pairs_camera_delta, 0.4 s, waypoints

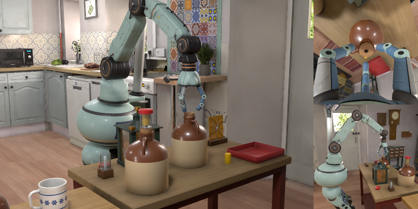R 130 12 1536, 1 99 16, 51 -14 85, 59, tips 0 -38 146, 32 19 146, -32 19 146. Base. Camera 498, -1 -99 -16

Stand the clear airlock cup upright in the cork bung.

position x=-123 y=-3 z=-79 rotation rx=+0.4 ry=+6.8 rz=+1.1 grip=+4 thumb thumb_x=+0 thumb_y=-1 thumb_z=+0 index index_x=+1 index_y=+1 index_z=+0 middle middle_x=-1 middle_y=+1 middle_z=+0
